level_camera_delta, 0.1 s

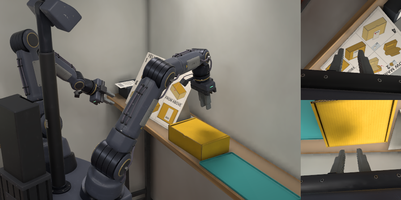R 229 742 1757, 17 98 11, -55 0 84, 25. L -189 815 2006, 63 60 49, 3 -65 76, 30. Base. Camera 939, 0 38 93, 100 1 0

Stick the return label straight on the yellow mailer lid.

R500500500 L480502541506492486500 B500500500
